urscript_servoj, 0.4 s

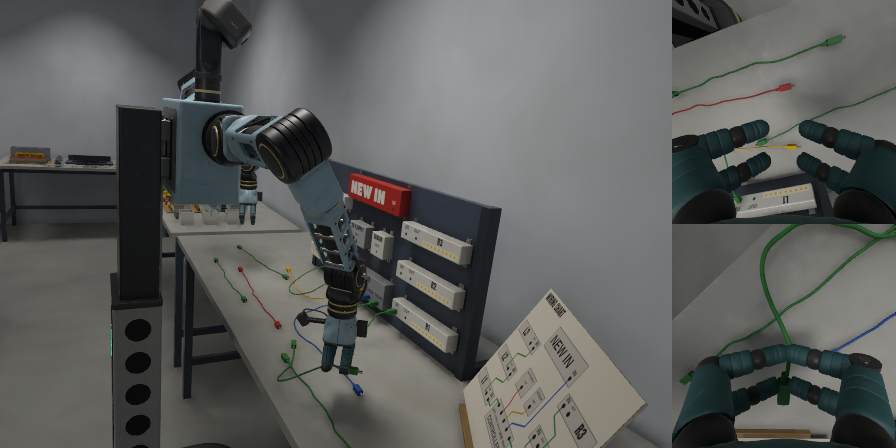R joints 2 99 -57 119 63 -38 -17, 248 -429 67, 1 -2 -100, 56 83 -1, 0, tips 19 -3 108, 19 7 109, -19 11 108, -19 -11 108. L joints -6 120 -38 130 89 -36 -75, 284 406 173, 2 -1 -100, 29 96 -1, 24, tips 19 20 109, 19 -20 109, -19 -20 109, -19 20 109. Torso joints 806. Base. Camera -184 -1214 589, 44 87 -22, 90 -43 9
servoj([0.0372, 1.7270, -1.0023, 2.0829, 1.0915, -0.6716, -0.3015]) # right
rq_move(255) # right
set_thumb([0.019, -0.003, 0.108]) # right
set_index([0.019, 0.007, 0.109]) # right
set_middle([-0.019, 0.011, 0.108]) # right
set_ring([-0.019, -0.011, 0.108]) # right
servoj([-0.1035, 2.1000, -0.6678, 2.2734, 1.5461, -0.6293, -1.3108]) # left
rq_move(199) # left
set_thumb([0.019, 0.020, 0.109]) # left
set_index([0.019, -0.020, 0.109]) # left
set_middle([-0.019, -0.020, 0.109]) # left
set_ring([-0.019, 0.020, 0.109]) # left
set_torso([0.806])
set_base([0.000, 0.000, 0.0000])

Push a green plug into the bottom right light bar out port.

servoj([0.1959, 1.3473, -0.8336, 2.0219, 1.0207, -1.1130, -0.5309]) # right
set_thumb([0.019, 0.011, 0.094]) # right
set_index([0.019, -0.014, 0.085]) # right
set_middle([-0.019, -0.010, 0.087]) # right
set_ring([-0.019, 0.010, 0.086]) # right
servoj([-0.1037, 2.0993, -0.6678, 2.2725, 1.5468, -0.6293, -1.3119]) # left
rq_move(200) # left
set_index([0.019, -0.021, 0.109]) # left
set_middle([-0.019, -0.021, 0.109]) # left
set_ring([-0.019, 0.021, 0.109]) # left
set_base([0.000, 0.000, 0.0003])
